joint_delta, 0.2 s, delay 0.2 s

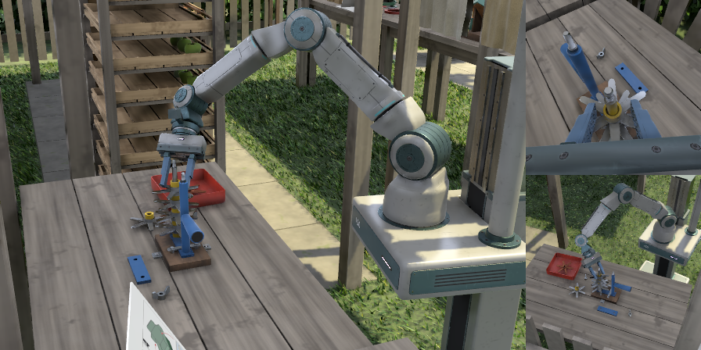R joints 45 46 19 87 35 63 60, 606 -165 168, 25 66 -71, 94 -35 0, 46. Torso joints 509. Camera 668 1321 791, -17 -91 -38, -98 18 1

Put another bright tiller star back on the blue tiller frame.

R509492496490497520504500
